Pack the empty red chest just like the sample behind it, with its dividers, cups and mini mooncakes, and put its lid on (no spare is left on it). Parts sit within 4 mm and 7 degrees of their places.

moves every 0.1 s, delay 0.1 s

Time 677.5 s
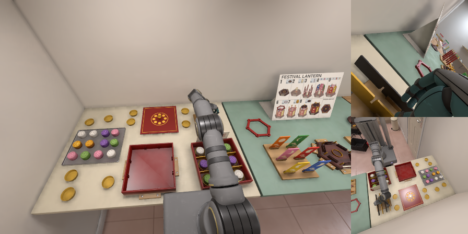C547 R558663408513599501599487509018t513524605i518554606m503554605e528594327 E495548

R499523498
R499520498
R500513499
hold
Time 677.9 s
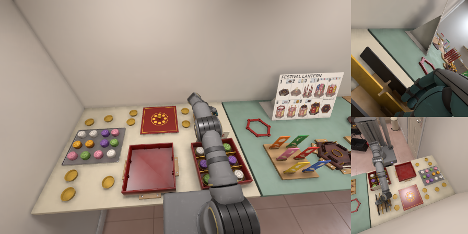C547 R557669407513599501599487509018t513524605i518554606m503554605e528597328 E495548

hold
hold
hold
Rt500506500i500494500m500494500
hold
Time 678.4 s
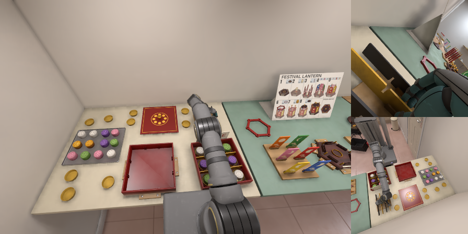C547 R557671407513599501599487509017t513524605i518554606m503554606e528598328 E495548

Rt500506500i500494500m500494500
Rt500506500i500493500m500494500
Rt500506500i500494500m500494500
Rt500506499i500494499m500495499
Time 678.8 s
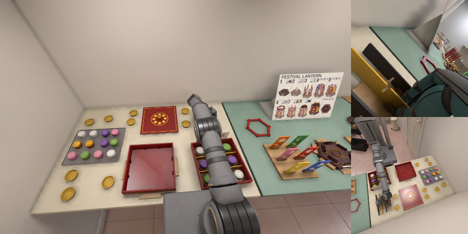C547 R557671407513599501599487509002t513532605i518546606m503546606e528598328 E495548

Rt501507497i499494497m500498498
Rt502518492i499488494m500495496
Rt503527486i498483491m501492495
Rt504528484i498482490m501491495
